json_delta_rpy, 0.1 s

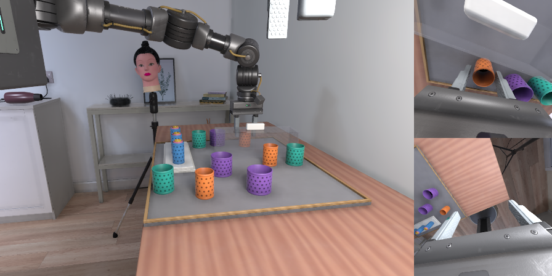R 574 -136 1134, 0 0 -100, 0 -100 0, 110. L 600 544 856, 0 0 -100, -98 -22 0, 53. Camera 517 -375 1094, -6 96 -27, 100 6 -1

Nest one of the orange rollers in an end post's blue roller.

{"left": {"grip": 0.36}}
